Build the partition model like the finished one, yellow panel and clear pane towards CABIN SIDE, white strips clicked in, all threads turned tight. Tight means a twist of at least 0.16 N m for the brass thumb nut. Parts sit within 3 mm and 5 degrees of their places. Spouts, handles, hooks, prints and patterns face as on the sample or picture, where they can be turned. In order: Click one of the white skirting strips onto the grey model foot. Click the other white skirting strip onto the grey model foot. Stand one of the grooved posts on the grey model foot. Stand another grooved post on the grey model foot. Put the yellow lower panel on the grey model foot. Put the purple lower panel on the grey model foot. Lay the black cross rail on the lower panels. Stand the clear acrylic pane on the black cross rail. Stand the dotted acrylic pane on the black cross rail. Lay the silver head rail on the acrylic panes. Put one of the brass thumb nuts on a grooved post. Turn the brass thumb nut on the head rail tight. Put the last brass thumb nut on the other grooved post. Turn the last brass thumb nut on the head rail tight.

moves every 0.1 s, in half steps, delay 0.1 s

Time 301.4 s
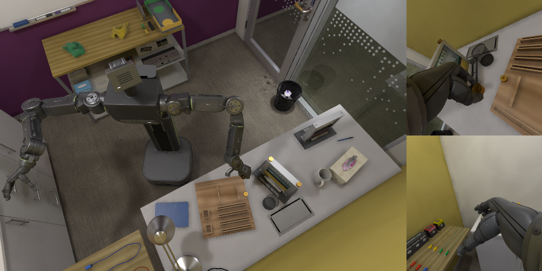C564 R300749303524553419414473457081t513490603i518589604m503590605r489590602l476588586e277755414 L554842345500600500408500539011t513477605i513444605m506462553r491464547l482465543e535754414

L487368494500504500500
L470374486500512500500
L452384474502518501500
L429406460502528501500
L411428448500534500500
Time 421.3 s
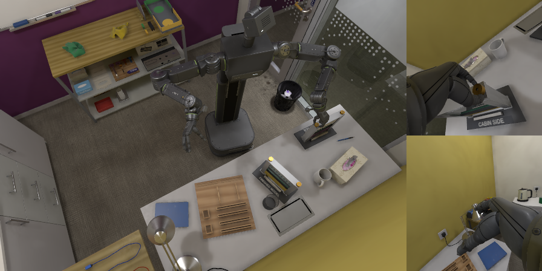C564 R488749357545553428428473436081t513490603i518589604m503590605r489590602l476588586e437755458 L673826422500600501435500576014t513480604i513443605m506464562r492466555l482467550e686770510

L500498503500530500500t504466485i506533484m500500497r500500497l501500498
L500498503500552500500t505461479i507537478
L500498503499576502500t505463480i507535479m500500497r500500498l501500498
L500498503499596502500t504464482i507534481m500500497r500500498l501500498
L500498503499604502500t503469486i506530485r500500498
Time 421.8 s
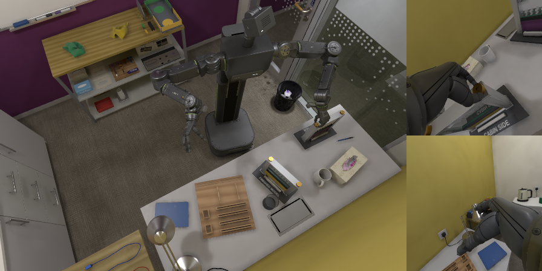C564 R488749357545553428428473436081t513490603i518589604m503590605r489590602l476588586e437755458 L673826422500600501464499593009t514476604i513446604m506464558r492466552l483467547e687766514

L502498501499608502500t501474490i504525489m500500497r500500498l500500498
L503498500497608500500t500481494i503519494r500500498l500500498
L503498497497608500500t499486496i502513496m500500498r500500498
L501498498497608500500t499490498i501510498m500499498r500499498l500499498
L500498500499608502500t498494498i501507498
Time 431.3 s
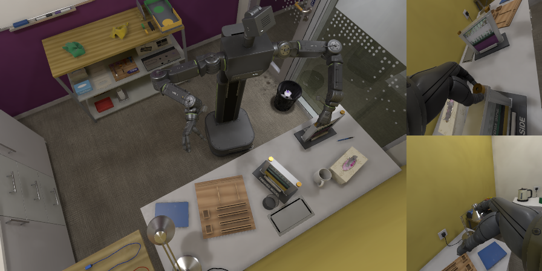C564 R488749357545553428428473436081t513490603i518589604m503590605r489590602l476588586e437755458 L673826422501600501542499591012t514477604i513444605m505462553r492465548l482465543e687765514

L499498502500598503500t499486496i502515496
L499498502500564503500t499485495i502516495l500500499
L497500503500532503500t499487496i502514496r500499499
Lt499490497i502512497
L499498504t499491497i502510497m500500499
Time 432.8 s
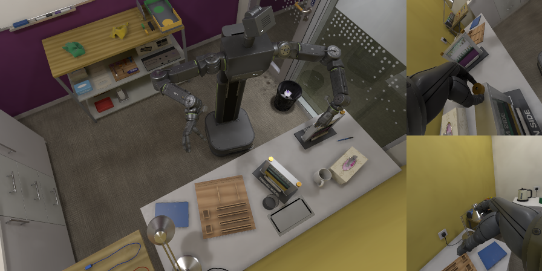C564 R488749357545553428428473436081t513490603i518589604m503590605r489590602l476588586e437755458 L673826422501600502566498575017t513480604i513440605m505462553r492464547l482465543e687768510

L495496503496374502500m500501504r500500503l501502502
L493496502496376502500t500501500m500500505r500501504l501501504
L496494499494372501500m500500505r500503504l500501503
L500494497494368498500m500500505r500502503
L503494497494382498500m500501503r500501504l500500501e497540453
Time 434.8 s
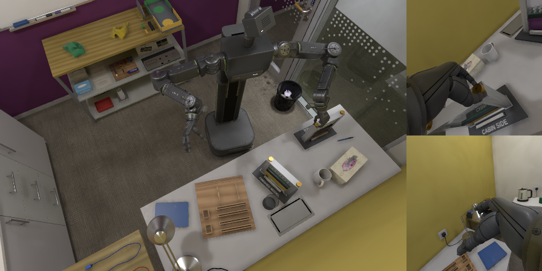C564 R488749357545553428428473436081t513490603i518589604m503590605r489590602l476588586e437755458 L673826422500600501456499590009t514476604i513445604m505464560r492466554l482467548e687767512

L500498503499606502500t503465483i506534482r500500498
L502498501499608502500t502470486i505531485m500500497r500500498l501500498
L503498500497608500500t501475490i504526489r500500498
L501498498496608502500t500482494i502520493m500500497r500500498l500500498
L501498498497610503500t500487496i502515496r500500498l500500498
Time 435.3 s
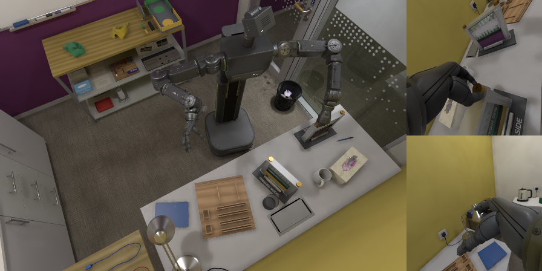C564 R488749357545553428428473436081t513490603i518589604m503590605r489590602l476588586e437755457 L673826422501600502530498595009t514476604i513445605m505464556r492467551l483467546e687764515

L500498500497610503500t499491497i502511497m500500498r500500498
L499498502497606503500t498494498i501508498m500499498l500499498
L497498503499576504500t498495499i501507498m500499499r499499499l500499499
L497498503500542503500t499490498i502511497
Lt500484496i503516495l500499500
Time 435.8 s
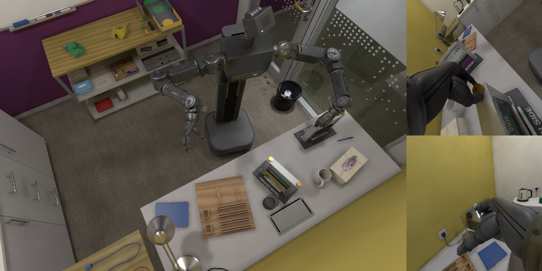C564 R488749356545553428428473436081t513490603i518589604m503590605r489590602l476588586e437755457 L673826422499600500584501554012t513477604i513444605m505463553r492466548l482466543e686771505

Lt501479493i504521493r500499499
hold
Li502520493r500499499l500500499
Lt501481494r500499499
Lt502486496i500515495
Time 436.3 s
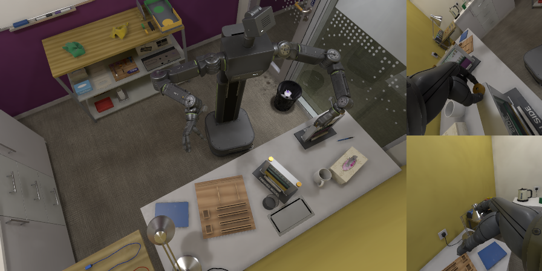C564 R488749357545553428428473436081t513490603i518589604m503590605r489590602l476588586e437755458 L673826422499600500586500551010t512476604i515445605m505463553r492465547l482465543e686772504

L499498502500496500500t501495499i501505499l500500501
L499498502500490500500t501500500i501500500r500501501l500500501
L500498503500482500500t500501500i501499500
L500500503500468497500t501501500i501498500
L500500503500434497500t501502500i501498500
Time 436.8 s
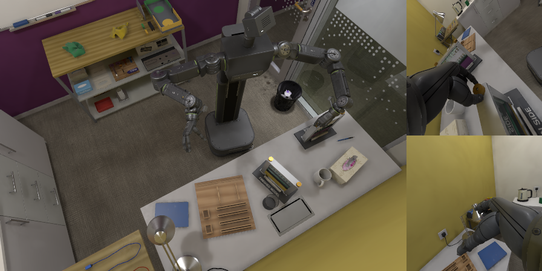C564 R488749357545553428428473436081t513490603i518589604m503590605r489590602l476588586e437755458 L673826422499600501582500557014t512479604i516443606m505463553r492465548l481465543e686772505

L500500503501400498500t501503500i501497500
L500498503500380500500
L497498503498374499500
L496496502497376500500t500501500i499500500m500501503r500500502l501501502
L494496501497376500500t500501500i497500500m500501506r500501503l501501503
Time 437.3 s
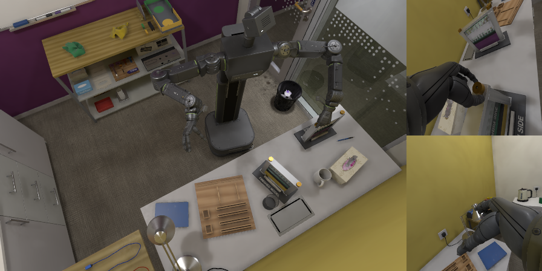C564 R488749357545553428428473436081t513490603i518589604m503590605r489590602l476588586e437755458 L673826423501600503523497597018t513481604i517440606m505463553r492465548l481465544e687765515

L497496497494372501500m500501506l500500503
L500496497494366498500t500501500i499500500m500500505l500500502
L501494498494388498500i499500500r500500502e497536456
L503494500497430497500i499499500m500500502l500500501
L503496500498468499500i498499500l500500501
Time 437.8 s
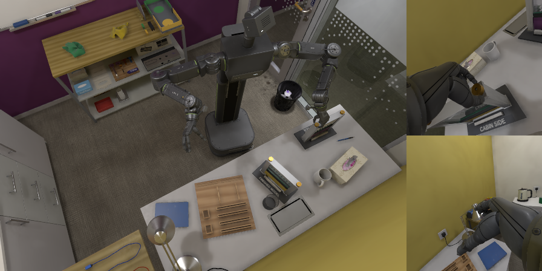C564 R488749357545553428428473436081t513490603i518589604m503590605r489590602l476588586e437755457 L673826422499600501441499581018t513482604i514439606m505464561r492466552l482466547e687768512

Lm500500501r500500502l500500501
Ll500500501
Lr500500502l500500501
Lt500497500i500504500r500500502l501501502
L500500503500500497500t500495500i500506500
L502498504
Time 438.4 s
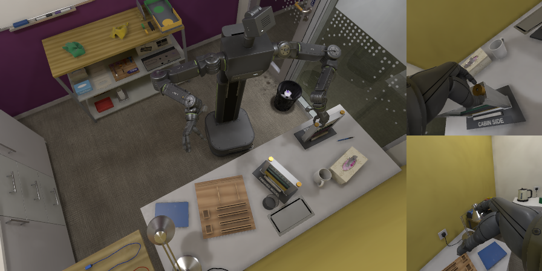C564 R488749357545553428428473436081t513490603i518589604m503590605r489590602l476588586e437755458 L673826422499600500435499576017t513481604i513440606m505464562r492467555l482467549e687769509

L502498504500504497500t501493499i501507498
L502498504500512500500t501483495i502517494m500500498r500500498l500500498
L500500503500524500500t502476492i504523491m500500497
L500498503500540500500t502476491i504523491r500500497
L500498503500566500500t501479492i502520492m500500497l501500498
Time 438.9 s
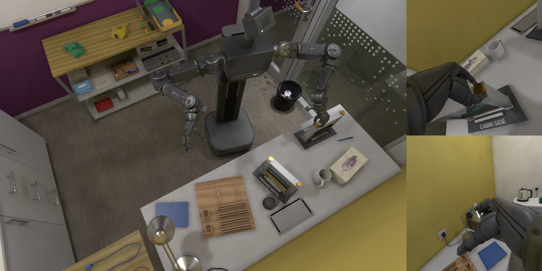C564 R488749357545553428428473436081t513490603i518589604m503590605r489590602l476588586e437755457 L673826422501600500441500581011t513477604i516445605m505464559r492467554l482467548e687768511

L499500502502590501500t501487496i497513495r500500498
L500498503502604501500t504489497i497512496m500500497r500500498l501500498
L500498503499610502500t504486496i502513496r500500498l500500498
L503498500499612502500t502485496i502514496m500500497r500500498l500500498
L504498498496612502500t501482495i503517495r500500498l500500498
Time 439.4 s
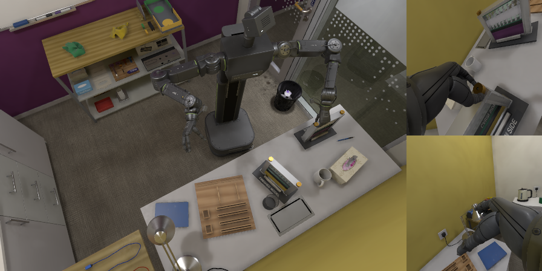C564 R488749357545553428428473436081t513490603i518589604m503590605r489590602l476588586e437755458 L673826423501600502504498600011t515478604i513445605m505464556r492467551l483467546e687763516

L501498498497612503500t500480494i503519494m500499498r500499498
L500496500497606503500t500479493i504521492l500499499
L497496500497576503500t500481494i504521493m500499499l500499499
Lt499484495i503518494m500499499r499499499
Lt499486496i501516495l500499499
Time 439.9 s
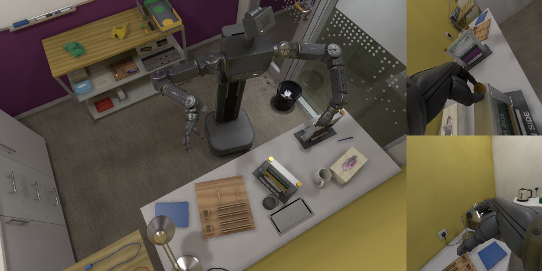C564 R488749356545553428428473436081t513490603i518589604m503590605r489590602l476588586e437755457 L673826422500600501567500574011t514477604i514445605m505463553r492466548l482466544e687768510

Lt499491497i500510497
Lt499496499i500505499m500500501r500499499
Lt499497499i500504499r500499500l500500501
L500498503500498500500t500498500i500502500
L500498503500494500500t500499500i500501500m500500499r500501500l500501500
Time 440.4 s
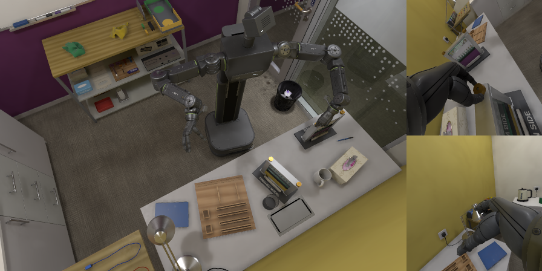C564 R488749357545553428428473436081t513490603i518589604m503590605r489590602l476588586e437755458 L673826422500600500570500572013t513478604i512444605m505462553r491465548l482465543e687768509

L500500503500486500500t501500500i501500500m500500499r500501500l500500499
L500500503498476499500t501501500i501499500
L500500503500452497500t500502500i500498500
L500500503501424498500t500503500i500497500
L499500504500402500500t500503500
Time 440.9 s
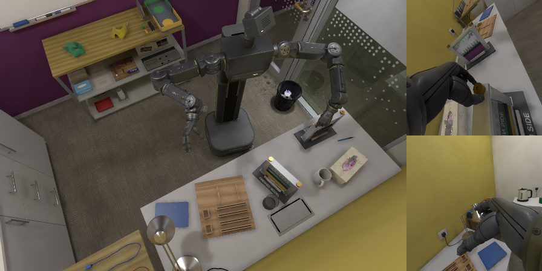C564 R488749357545553428428473436081t513490603i518589604m503590605r489590602l476588586e437755458 L673826422501600501555499584016t513480605i513441606m505462552r492466548l481465543e687767512

L497498503497390500500m500501504r500500503l501502502
L496496502497386500500m500500505r500501503l501501504
L496496499497384500500t500501500m500500506r500499504
L498496499496384499500m500500505r500500504l500500502
L501496498494382498500m500501504r500500504l500500501
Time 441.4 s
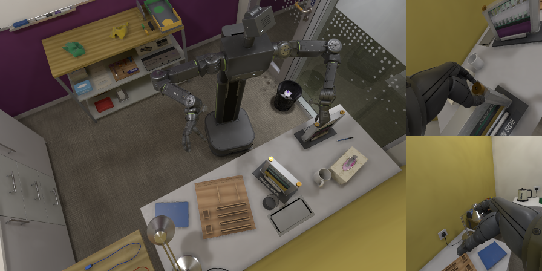C564 R488749357545553428428473436081t513490603i518589604m503590605r489590602l476588586e437755457 L673826423500600502480498598019t513482605i513439606m505463558r492466551l482466546e687764516

L501494498494406498500m500501503r500501503l500500501e495534455
L503494500497442497500m500500502l500500501
L502496501498474499500l500500501
Ll500500501
Ll500500501
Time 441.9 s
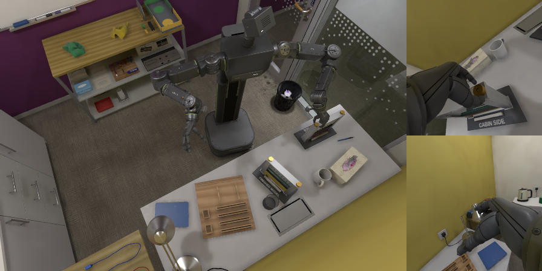C564 R488749357545553428428473436081t513490603i518589604m503590605r489590602l476588586e437755457 L673826422500600500435500576019t513483604i513439606m505463562r492466555l482467548e687769510

Ll500500501
Lt500497500i500504500l501501502
Lt499491500i500510500
L500500500t500494499i500506499
L499500502502500501500t502479494i503520493m500500498r500499498l500500499
Lt504464483i506534481m500500497r500500497l500500498
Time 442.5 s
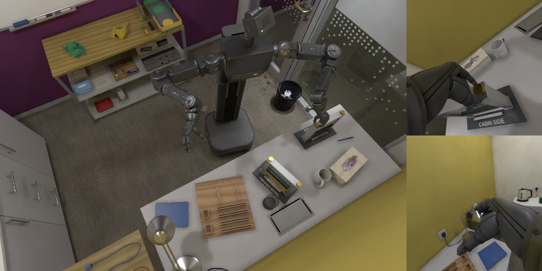C564 R488749357545553428428473436081t513490603i518589604m503590605r489590602l476588586e437755458 L673826422500600500435500576013t513479605i513444606m505463562r492467555l482468550e687769510

Lt506456474i508540472
Lt507458474i508539473m500500497r500500498l501500498
Lt507457473i508540472r500500498l501499498
Lt507459475m500500497r500500498
Lt507461476i509544471r500500498l500500498
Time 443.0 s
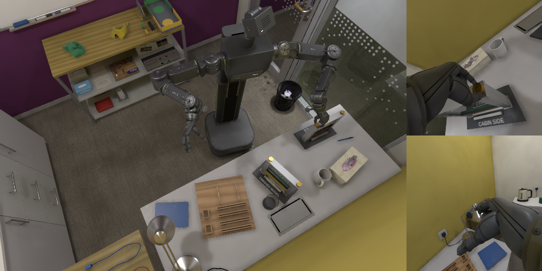C564 R488749357545553428428473436081t513490603i518589604m503590605r489590602l476588586e437755458 L673826422500600501435499576008t512474603i513443605m506463558r492466552l483467547e687769509

hold
Lt507462477m500500498r500500498l500500498
hold
hold
L500498503500524500500m500499498r500499499l500499499
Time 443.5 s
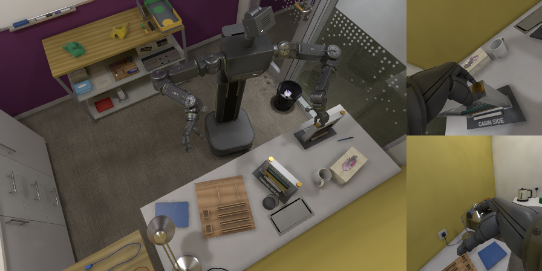C564 R488749357545553428428473436081t513490603i518589604m503590605r489590602l476588586e437755458 L673826422500600501435499576008t513473603i513442605m506463555r492466549l482467544e687769510

L499498504500550500500
L499498507500570500500
L501498508499576502500
L502498507499578502500t502463477r499499499l500499499
L502498504499578502500
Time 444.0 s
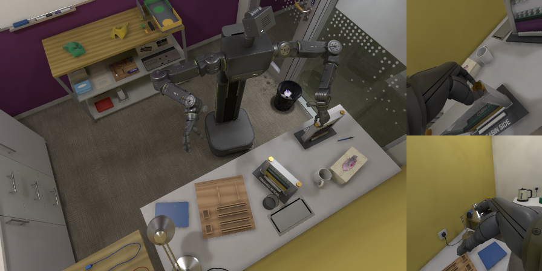C564 R488749357545553428428473436081t513490603i518589604m503590605r489590602l476588586e437755458 L673826423500600501468499595008t517472603i512442605m506462553r492465548l482466544e687765515

L504496501497578500500
L503496500497574500500
L503496500497552500500
Lt500463478i510545470r500499500
L499496502500510500500
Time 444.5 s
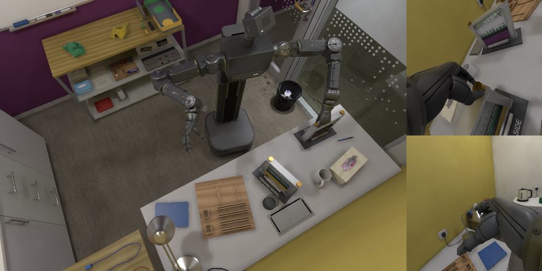C564 R488749357545553428428473436081t513490603i518589604m503590605r489590602l476588586e437755457 L673826423500600500517500599008t517472603i512442605m506462553r491465547l482465543e687762517

hold
hold
hold
hold
Lt500464478
L499498504
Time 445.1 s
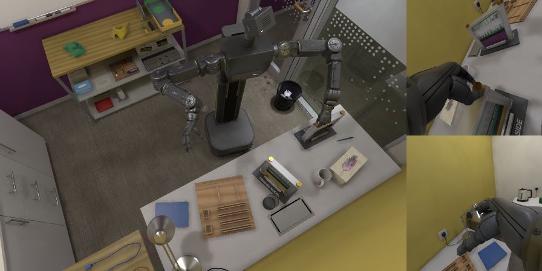C564 R488749357545553428428473436081t513490603i518589604m503590605r489590602l476588586e437755458 L673826423500600500519500598008t516472603i512442605m506462553r491464547l482465543e687763517

hold
Lt501464478i510546469
hold
hold
L500498503500526500500
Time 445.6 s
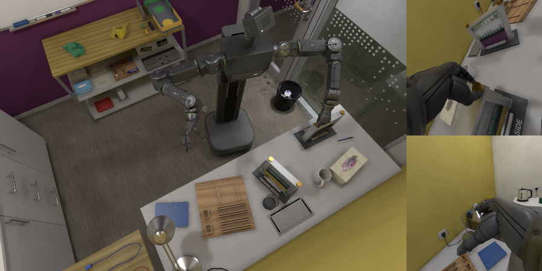C564 R488749357545553428428473436081t513490603i518589604m503590605r489590602l476588586e437755458 L673826423500600500519500598008t512471603i513441604m506462553r491464547l482465543e687762517

L500498503500552500500
L502496501500570500500
L500496500500576500500
L501496498500578500500
L500498500500580500500
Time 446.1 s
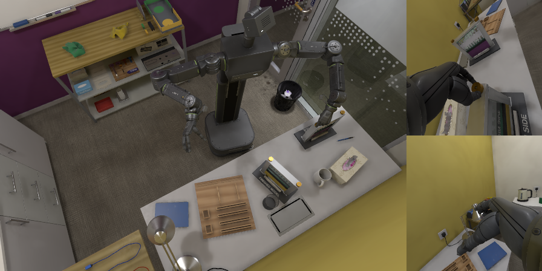C564 R488749357545553428428473436081t513490603i518589604m503590605r489590602l476588586e437755458 L673826423500600501555499584007t511471603i513441604m506462553r491464547l482465543e687765514

L500498500500580500500
L500498500500574500500e492528440
L500496500500554500500
hold
hold
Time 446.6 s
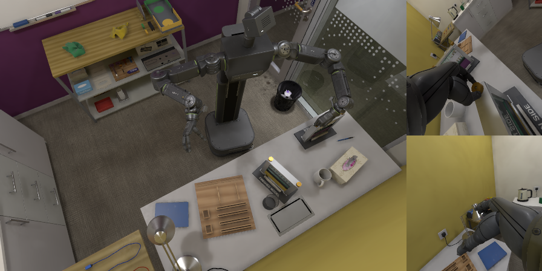C564 R488749356545553428428473436081t513490603i518589604m503590605r489590602l476588586e437755458 L674826422500600500588500547007t511471603i513441604m506462553r491464547l482465543e686771504

hold
Lt506465479
hold
Lt503480492i504528490
L497498500t499500500i500501500
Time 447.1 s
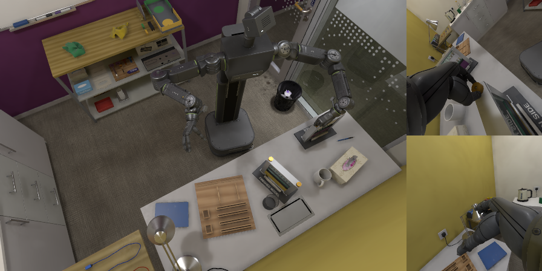C564 R488749357545553428428473436081t513490603i518589604m503590605r489590602l476588586e437755458 L674826423500600500589500545008t511471603i513441604m506462553r491464547l482465543e686771503

Lt499500500i499499500
L496498502t499500499i498497500
L496498502500498500500t500500499
L497498500500494500500t500502500i500498500
L497498500500486500500t500503500i500497500
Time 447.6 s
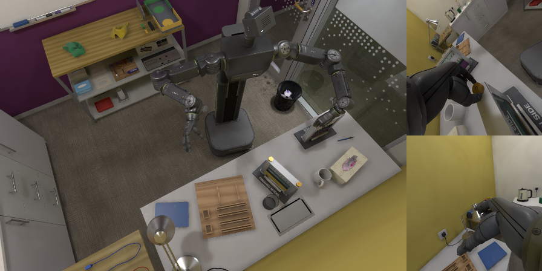C564 R488749357545553428428473436081t513490603i518589604m503590605r489590602l476588586e437755458 L673826422500600501589500545012t510475603i513438605m506462553r491464547l482465543e686771503

L497498500500478500500
L497498503500456500500i500500499
L499500504500428500500t501506500i500501500m500501504r500500502l500501501
L499500504498404499500t502506501i500502501m500501506r500500503l500502504
L499498504498390499500m500501506r500501503l500501503
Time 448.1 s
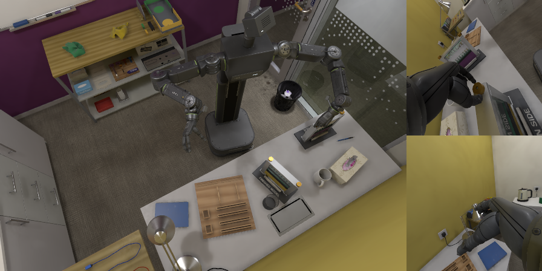C564 R488749357545553428428473436081t513490603i518589604m503590605r489590602l476588586e437755458 L673826422501600501571499570018t511480603i513436605m506463555r491464548l482466543e687769507

L497498503497386500500m500500505r500503504l501502503
L496496502497386500500r500502504l501501504
L496498502496386502500m500500502
L498496499497384500500
L500496497496384499500r500500502
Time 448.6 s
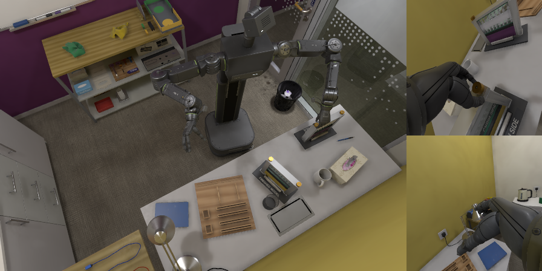C564 R488749357545553428428473436081t513490603i518589604m503590605r489590602l476588586e437755457 L673826423500600502498498600021t512483604i513438606m506463561r491466554l482468549e687763516

L503494497496382499500m500500501
L503494500496402499500
L502496501497438497500
L502498501
hold
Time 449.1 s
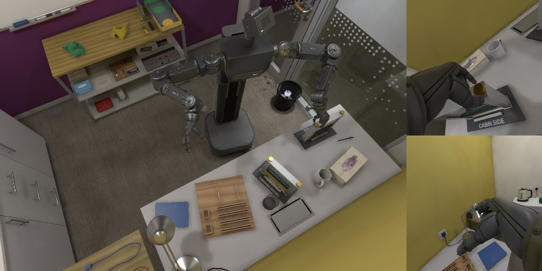C564 R488749356545553428428473436081t513490603i518589604m503590605r489590602l476588586e437755457 L673826422500600500437500577021t512483604i513438606m506464562r492466555l482468550e687768511

L500498503500496500500
hold
hold
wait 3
L500502503
hold
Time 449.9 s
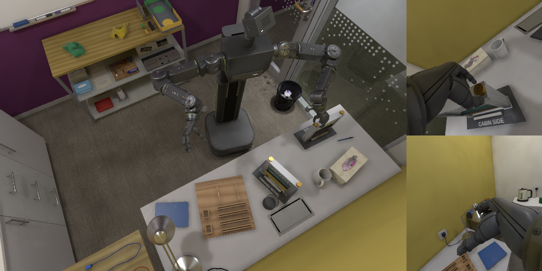C564 R488749357545553428428473436081t513490603i518589604m503590605r489590602l476588586e437755458 L673826422500600500435500576021t512483604i513438606m506464562r492466555l482468550e687769510

L502502501
hold
hold
hold
L499498502t501498500i500504499
L497496500t501492501i500509500
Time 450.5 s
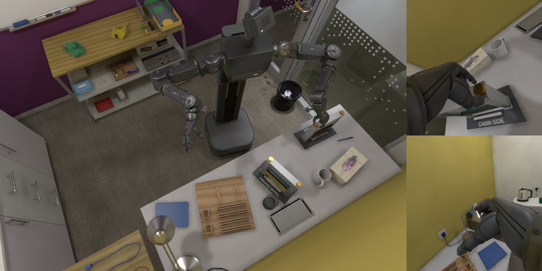C564 R488749357545553428428473436081t513490603i518589604m503590605r489590602l476588586e437755458 L673826422500600500435500576021t512483604i513438606m506464562r491466555l482468550e687769510

Lt500489500i500512500
Lt500495499i500504499
Lt502481493i503518493m500500498r500500498l500499499
Lt505465483i507533482m500500497l500500498
Lt507457474i509540473r500500497l501500498
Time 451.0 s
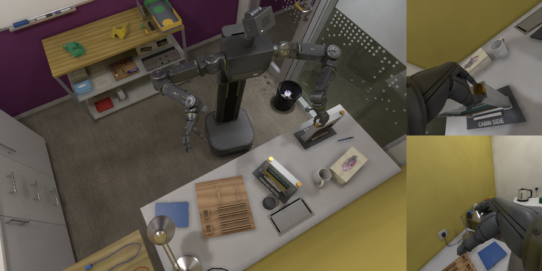C564 R488749357545553428428473436081t513490603i518589604m503590605r489590602l476588586e437755458 L673826422500600500435500576012t512478604i513445605m506463562r492466555l482467549e687769509

Lt507460476m500500497l501500498
Lt508458475i510541472m500500497r500500498l501499498
Lt508460476r500500498l500500498
Li510543471m500500497r500500498l500500498
hold
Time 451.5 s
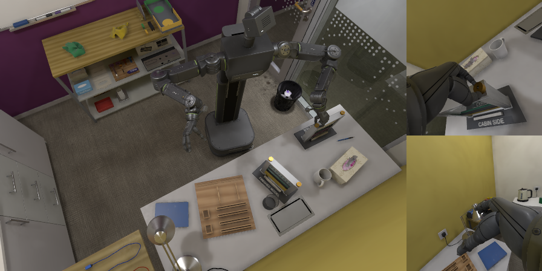C564 R488749357545553428428473436081t513490603i518589604m503590605r489590602l476588586e437755458 L673826422500600500435500576007t512473603i512444605m506463557r492466551l483467546e687769510

Lt507463477i510544470m500500498r500500498l500499498
Lt507465479i510543473m500500498r500499498
Lt503480492i504525491m500500499r500500499
Lt500499500i500500501m500500501r500500501l500501501
Lt500501500i499499500
Li495498499
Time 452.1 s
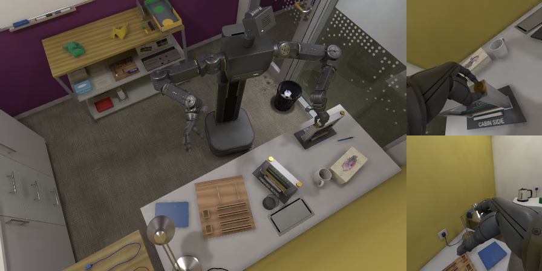C564 R488749357545553428428473436081t513490603i518589604m503590605r489590602l476588586e437755458 L673826422500600500434500576008t511474604i518443606m506463554r492466549l482466544e687769510

Lt502500499i499499499
Lt502501499i499498499
Lt502509500i498494500m500500503r500500502l501500501
Lt502510501i499494500m500500505r500500503l500500503
Lt501507501i500497500m500500505r500500503
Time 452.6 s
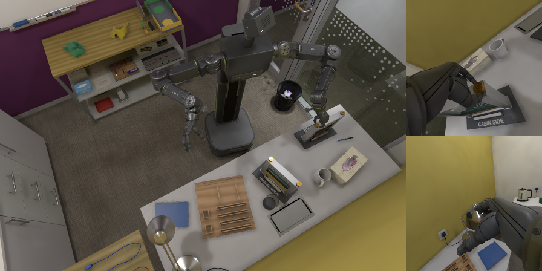C564 R488749357545553428428473436081t513490603i518589604m503590605r489590602l476588586e437755458 L673826422500600500435500576015t512478603i513438605m506463556r492466550l482467545e687769509

Li500501500r500499503
Lt500500501i500503500m499500502r500500502l501500501
Lr500500502l501500501
L500498503500502500500t500499500m500500501l500500501
L500498503500506500500l500500501
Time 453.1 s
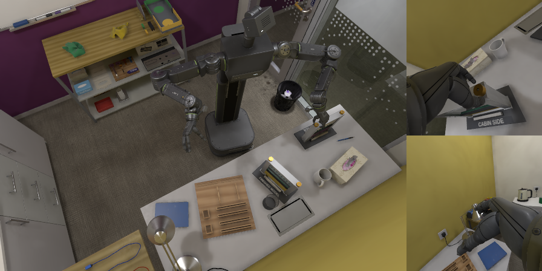C564 R488749357545553428428473436081t513490603i518589604m503590605r489590602l476588586e437755458 L673826422500600500435500576022t512485605i512437605m505464562r492466555l482467548e687769509

L500498503500514500500l500500501
L500500503500524500500
L500500503500530500500
L502498501500534500500
L500498500500530500500
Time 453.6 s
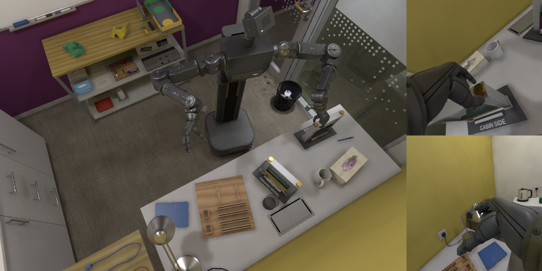C564 R488749357545553428428473436081t513490603i518589604m503590605r489590602l476588586e437755458 L673826422500600500444500583021t513484604i512437605m505463562r492466555l482467550e687768511

hold
hold
hold
hold
L499500504499500502500t500498500i500502500
Lt500492500i500508500
